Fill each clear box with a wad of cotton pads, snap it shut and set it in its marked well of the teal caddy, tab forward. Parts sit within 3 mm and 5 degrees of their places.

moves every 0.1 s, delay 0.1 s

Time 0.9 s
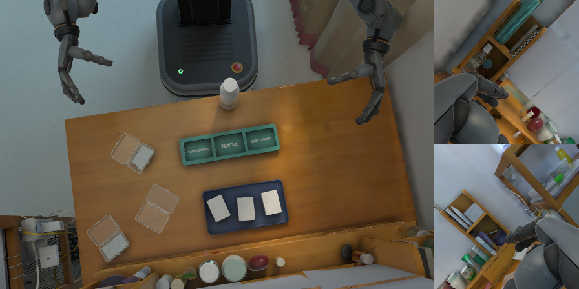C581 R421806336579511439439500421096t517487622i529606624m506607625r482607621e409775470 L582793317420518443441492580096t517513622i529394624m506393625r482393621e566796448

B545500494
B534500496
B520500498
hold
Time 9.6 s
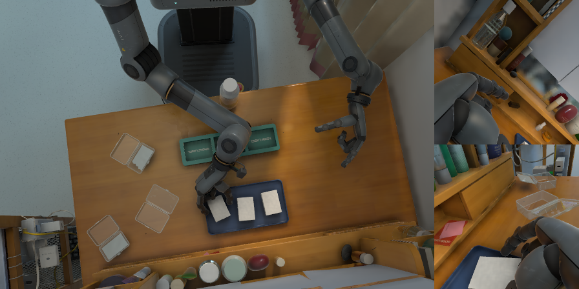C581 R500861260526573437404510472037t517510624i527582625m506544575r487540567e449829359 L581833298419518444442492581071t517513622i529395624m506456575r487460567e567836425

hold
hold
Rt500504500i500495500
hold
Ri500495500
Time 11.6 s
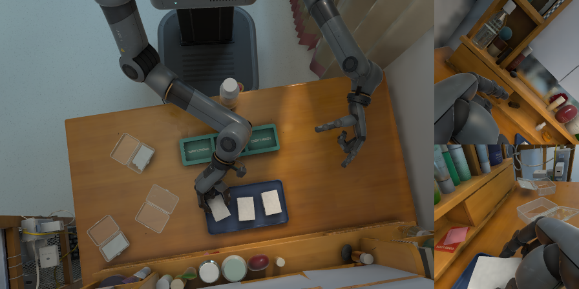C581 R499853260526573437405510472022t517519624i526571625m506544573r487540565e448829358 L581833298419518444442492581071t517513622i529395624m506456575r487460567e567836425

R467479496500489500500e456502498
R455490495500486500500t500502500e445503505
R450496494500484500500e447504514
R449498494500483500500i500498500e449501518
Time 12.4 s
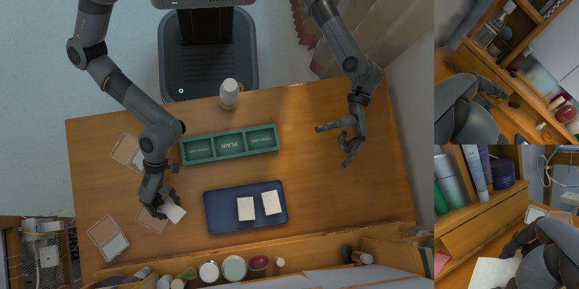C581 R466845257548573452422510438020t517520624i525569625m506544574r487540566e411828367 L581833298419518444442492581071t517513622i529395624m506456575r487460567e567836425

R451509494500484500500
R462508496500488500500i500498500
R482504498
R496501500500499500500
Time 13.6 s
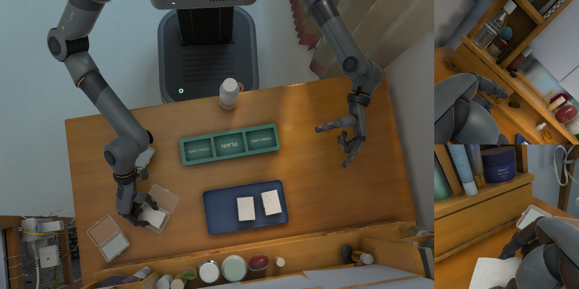C581 R451854253557573463437510423018t517521623i525568625m506544574r487540566e399823371 L581833298419518444442492581071t517513622i529395624m506456575r487460567e567836425

hold
R500502500
hold
hold
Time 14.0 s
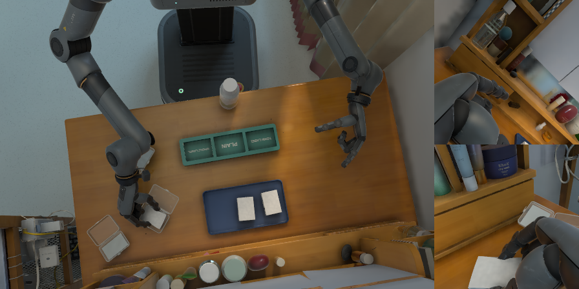C581 R451856252557573463437510423018t517522623i525568625m506544574r487540566e401824371 L581833298419518444442492581071t517513622i529395624m506456575r487460567e567836425

Rt500501500
Rt500498500i500502500
Rt500493500i501509500m500500501r500500501
Rt500490500i501513500
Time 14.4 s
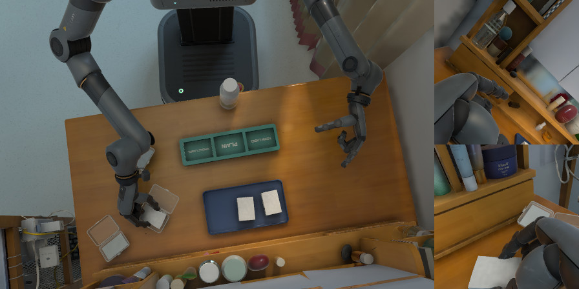C581 R451856252557573463437510423020t517520623i526570625m506544574r487540566e401824371 L581833298419518444442492581071t517513622i529395624m506456575r487460567e567836425

Rt500491500i501511499
Rt500495500
Ri500502500
hold
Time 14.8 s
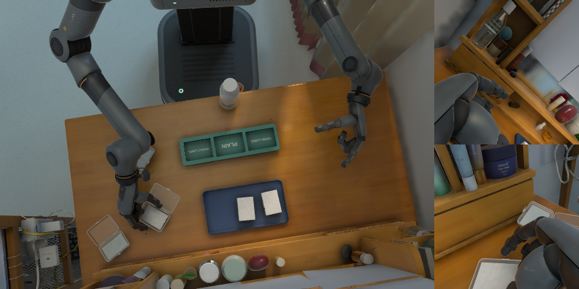C581 R451856252557573463437510423036t517510623i527582625m506544575r487540566e401824371 L581833298419518444442492581071t517513622i529395624m506456575r487460567e567836425

Ri500499500
Rt500501500
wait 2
R493497486496500502500
R486496474493500504500e502495487
R490501480495500503500
R496506493
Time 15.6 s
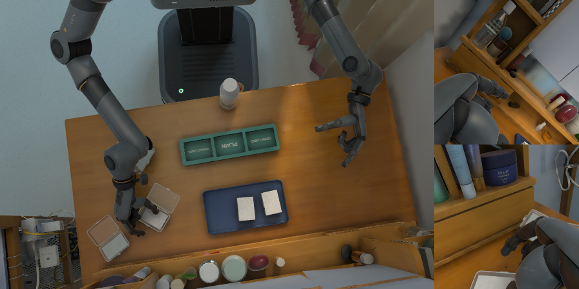C581 R449856248556573460437505422035t517511623i527581625m506544575r487540567e401823368 L581833298419518444442492581071t517513622i529395624m506456575r487460567e567836425

R500505500
hold
R498500501
R496500501
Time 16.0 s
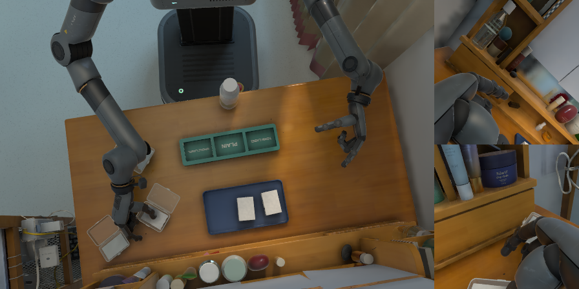C581 R447857245554573458437502422035t517511623i527581625m506544575r487540567e402823368 L581833298419518444442492581071t517513622i529395624m506456575r487460567e567836425

hold
R499500501
hold
hold
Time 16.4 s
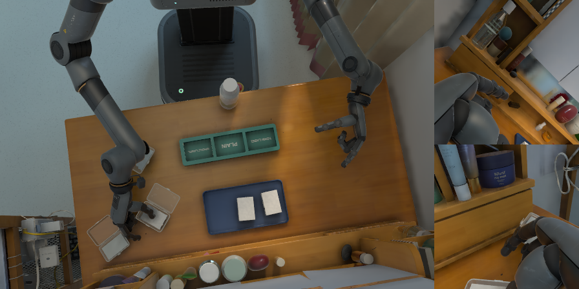C581 R446857245554573458437502422035t517511623i527581625m506544575r487540567e401823368 L581833298419518444442492581071t517513622i529395624m506456575r487460567e567836425

R499500501
R498500501
hold
R499500500
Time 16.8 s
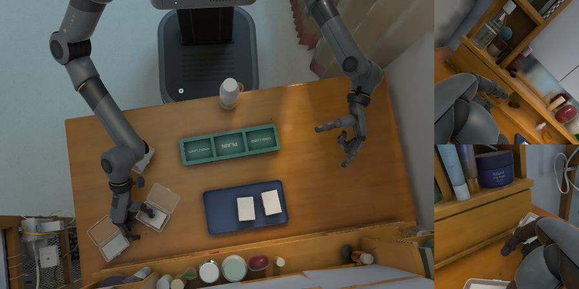C581 R446857246554573458437502422035t517511623i527581625m506544575r487540567e401823369 L581833298419518444442492581071t517513622i529395624m506456575r487460567e567836425

hold
hold
R500493500t500497500i500503500 L478500493500503498500t500497501i499508502
R500484501t500492500i501508500 L456500486501506496500t500492502i499513502
R499471501500499500500 L447499484501506496500t500488502i499514501e501501494
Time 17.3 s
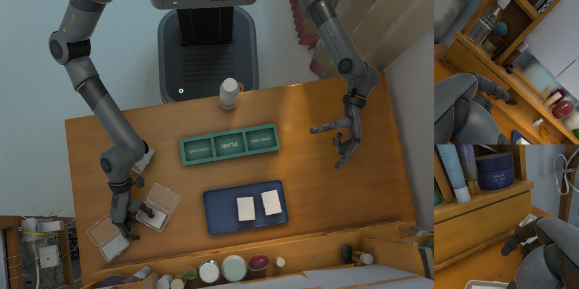C581 R446856246554573458437502422036t517511623i527582625m506544575r487540567e401823369 L577833297418519446444493582069t517512622i529397624m506456575r487460567e567836425

R498461503500498499500 L447499484501506496500t500489501i500504500e502501493
R497457509500496498500 L448500485502507495500t500496500i500503500e494504486
R495460514500493497500 L448500484502507495500t500498500e496505483
R492472518500490495500 L448500484501507495500t500497500e502503481
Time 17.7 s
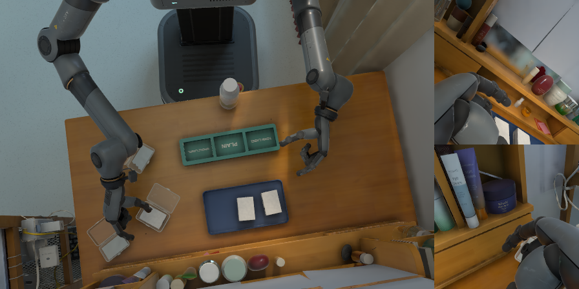C581 R445839249557571460441503420047t517503623i527589625m506544575r487540567e395818368 L551833290414527456453494588051t517500624i528409625m506456575r487460567e565838420

R491486522500488493500 L447501484501509494500
R491502523501488493500 L448503484502510494500t500501500i500499500
R491516521501488493500 L448503483502510493500t500495500i500506500m500500498r500500499e499503470
R492530518500490494500 L448505483502511492500t500500499i500500499m500500499r500500499e507500466
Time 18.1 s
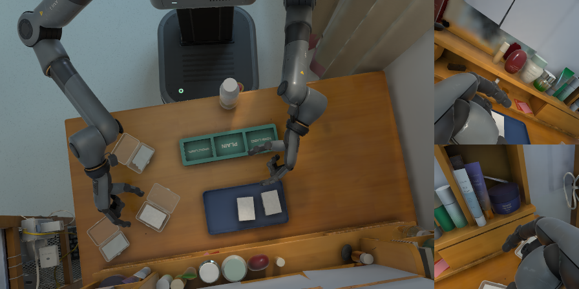C581 R442835258570566471455508411047t517503623i527589625m506544575r487540567e384811376 L527834283412535469465496594049t517498624i527410625m506456575r487460567e564839410

R494537514500492496500 L448506483502512492500t500496500i500504500e503499463
R497526508 L449506483502512492500t499501500i500498500m500500501r500500501e496498461
R499509503500499499500 L449506484502512492500i500498500r500500501
L450506484502512492500t500501500
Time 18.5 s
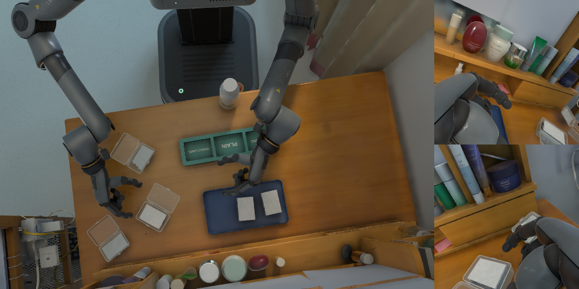C581 R440846263575562478464510407047t517503623i527589625m506544575r487540567e381809382 L504837277413546486482497598045t517496624i527413625m506456575r487460567e565839394

L453506485502513492500e496490457
L462509488503513491500e502486458
L473512490503514490500e503485463
L482513493502515490500e503484467
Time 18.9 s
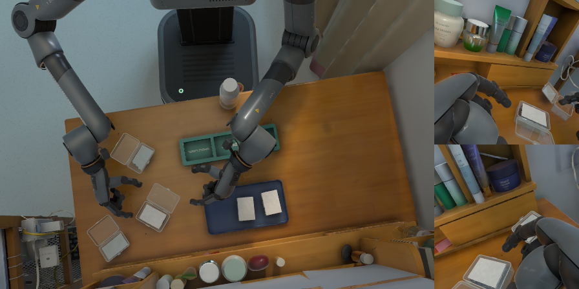C581 R440846264576561478464510407047t517503623i527589625m506544575r487540567e381809382 L485842272419558505502494600046t517496624i527411625m506456575r487460567e562835376

L489514495502514491500
L496509497502508494500
L499502500501503498500
hold
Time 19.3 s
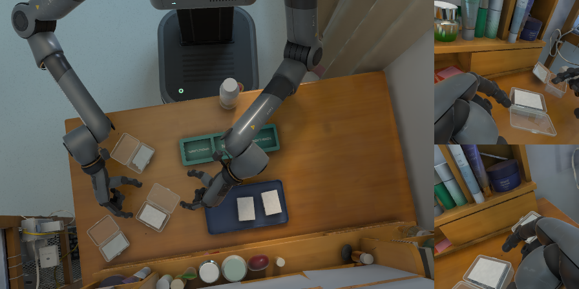C581 R440846264576562478464510407047t517503623i527589625m506544575r487540567e381809382 L482847271427566519517490598046t517496624i527411625m506456575r487460567e563829364

L501499500
R500501500 L501502501
R505510502 L502514505499500498500
R509520504 L503526510498501496500
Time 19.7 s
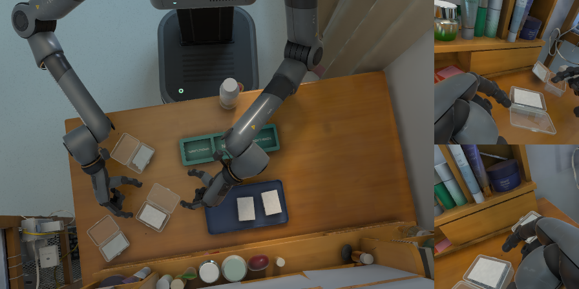C581 R440846264576562478464510407047t517503623i527589625m506544575r487540567e381809382 L482847271427566519517490598046t517496624i527411625m506456575r487460567e563829364

R508524503500501500500 L503530508499501496500
R505522502 L501527504
R502517501 L500517501
R500510500 L500506500
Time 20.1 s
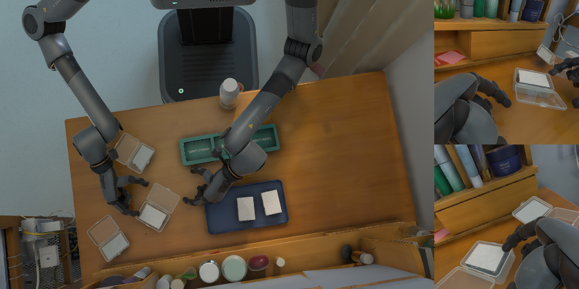C581 R443856265575562477464510407047t517503623i527589625m506544575r487540567e385815383 L483860274431570519518491598046t517496624i527411625m506456575r487460567e563831368

R500504500
hold
hold
R500503500 L493502502
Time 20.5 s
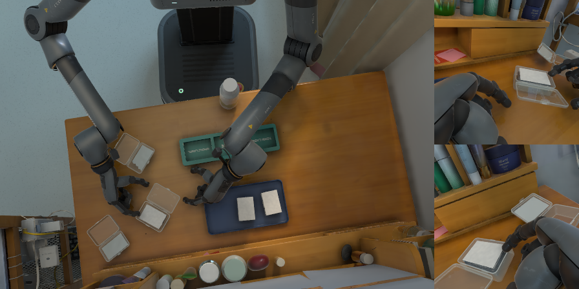C581 R443858265575561477464509407047t517503623i527589625m506544575r487540567e386816383 L483860274431570519518491598046t517496624i527411625m506456575r487460567e563831368

Ri500499501 L486503504
L489497504
L495490502
L496483498
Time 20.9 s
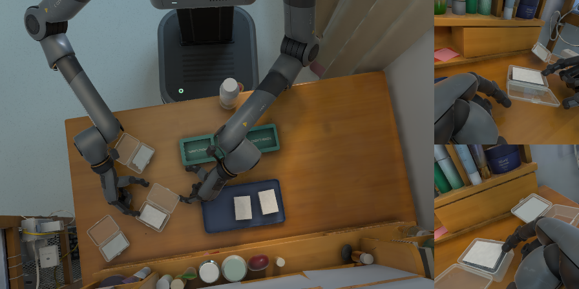C581 R443858265575561477464509407047t517503623i527589625m506544575r487540567e386817383 L479859276431570519518491598046t517496624i527411625m506456575r487460567e561832368

L494479496
L492479493
L491481489
L489484485e498489481
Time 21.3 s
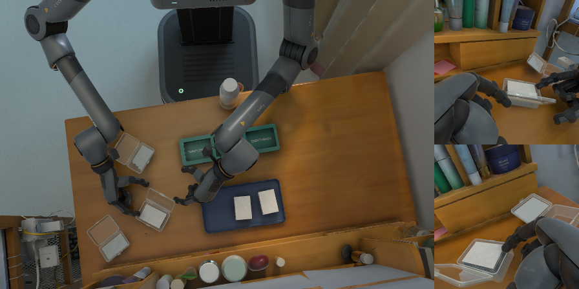C581 R443858265575561476464509407047t517503623i527589625m506544575r487540567e386817383 L476851273431570519518491598046t517496624i527411625m506456575r487460567e560830365

Ri500500499 L488488483e501485478
L488492482e497485479
L487496481e494485480
L486501482e494484481
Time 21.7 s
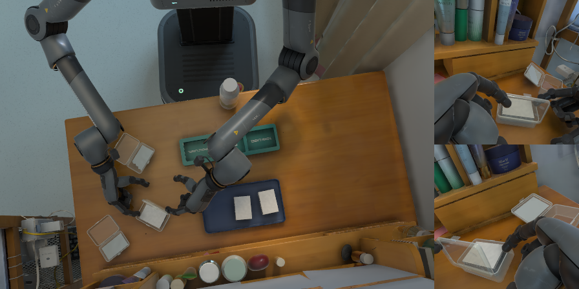C581 R443858265575561477464509407047t517503623i527589624m506544575r487540567e386817383 L471846266431570519518491598046t517496624i527411625m506456575r487460567e559824356

R498502501 L487505482e492486483
R492496503 L489508485e493488486
R484489507i500500501 L492509489e496489489
R475483511e477473510 L495509491e496491492
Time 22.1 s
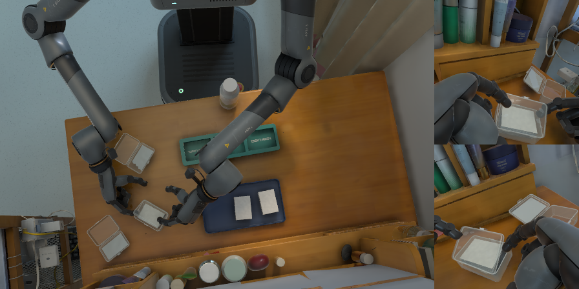C581 R441857266575562477464510407047t517503623i527589624m506544575r487540567e385816384 L466849259431570519518491598046t517496624i527411625m506456575r487460567e555818349

R469482514 L496510492e496492492
R471481512 L496512494e497493493
R478482509 L498513495e497494495
R489489505 L499511496e497497498
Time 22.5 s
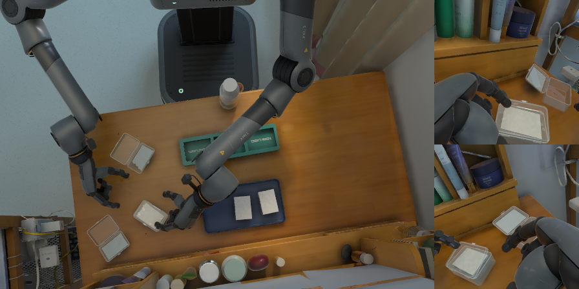C581 R429849271575562477463510407047t517503623i527589625m506544575r487540567e375803389 L464854256431570519518491598046t517496624i527411625m506456575r487460567e553814345

R497496502 L499509498e497499500
L500506500
hold
hold
L500503500
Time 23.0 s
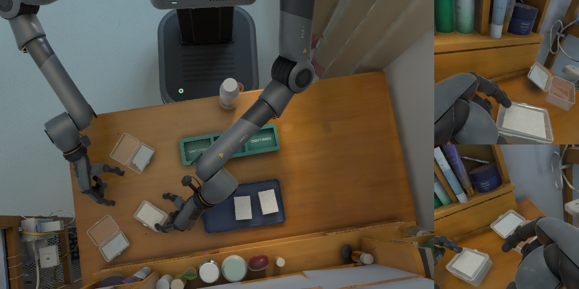C581 R427847272575562477464510407047t517503623i527589625m506544575r487540567e373799390 L463856255430569518518492598046t517496624i527411625m506456575r487460567e552813344

R502500498500501500500 L500500500
R510498492501505501500 L501486500
R518496485502511503500 L504470500
R523496481502514504500 L517472501500500500500
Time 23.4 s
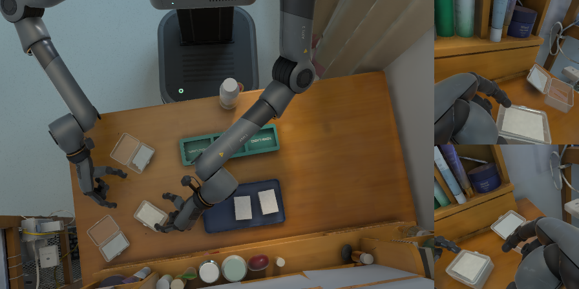C581 R430846269573563474459511409047t517503623i527589625m506544575r487540567e375803390 L463852255431570519518492598046t517496624i527411625m506456575r487460567e553813344

R524498481502514505500 L531484503
R524501481502514505500 L539496503
R523504482501514504500 L538502502
R514503489500509503500 L524503501
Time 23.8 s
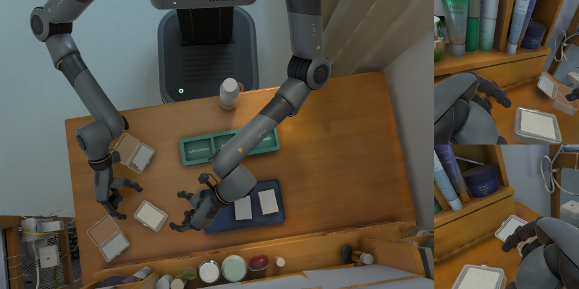C581 R439846261562568462440510420047t517503623i527589625m506544575r487540567e389819384 L477846256431570518517492598046t517496624i527411625m506456575r487460567e563813346

R505501497500503501500
L499500501
hold
hold
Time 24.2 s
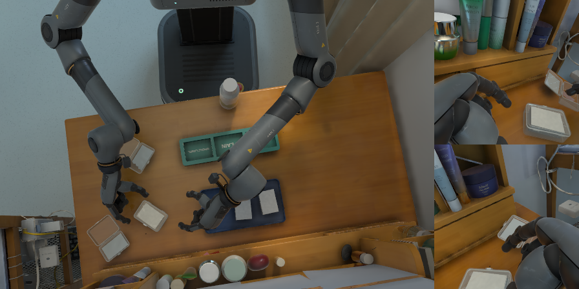C581 R441847259559569459436510424047t517503623i527589625m506544575r487540567e395824380 L481847256431570518518492598046t517496624i527411625m506456575r487460567e567814347

hold
hold
R500499500 L500500500
hold
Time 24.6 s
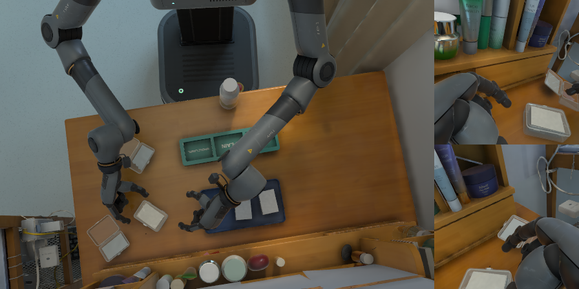C581 R441847259559569459436509424047t517503623i527589625m506544575r487540567e394824381 L481847256431570519518491598046t517496624i527411625m506456575r487460567e567814347

hold
hold
R508509496
R514518492
R512522493
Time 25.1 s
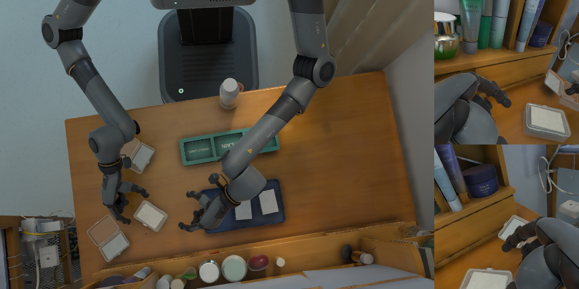C581 R443848258559569459436509424047t517503623i527589625m506544575r487540567e396824380 L481847256431570519518492598046t517496624i527411625m506456575r487460567e567814347

R507522496
R503517499e505502500
R501512500e501500500
Re501501500
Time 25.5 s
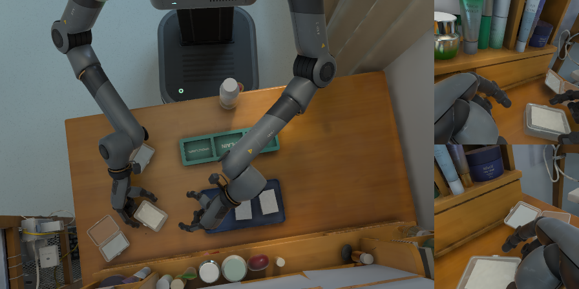C581 R446857256559569459436510424047t517503623i527589625m506544575r487540567e400827378 L481847255431570519518491598046t517496624i527411625m506456575r487460567e567813347

R500502500
hold
hold
hold
hold
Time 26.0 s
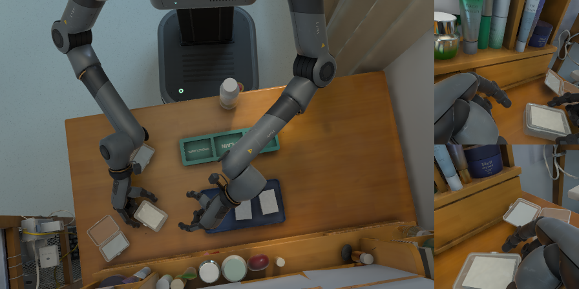C581 R446859256559569459436509424047t517503623i527589625m506544575r487540567e401827378 L481847256431570519518491598046t517496624i527411625m506456575r487460567e567814347

hold
hold
R499500500
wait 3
Rt500506500i500496499
Rt500511500i499491499
Rt500511500i499489500
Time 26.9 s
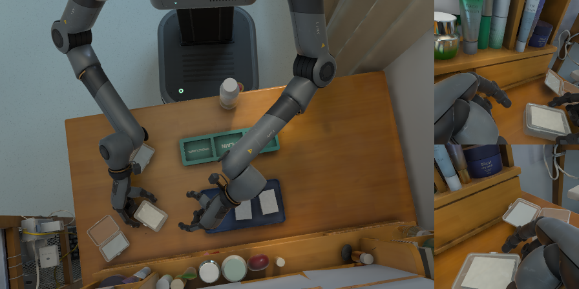C581 R446859256559569459436509424042t517506623i527586625m506544575r487540567e401827378 L481847256431570519518491598046t517496624i527411625m506456575r487460567e567813347

Rt500503500i500497500
Rt501507500i500493500m500500498r500500498
Rt501512499i499488499m500500497r500500497
Rm500500497r500500497
Rt501514499i499487499m500500497r500500497
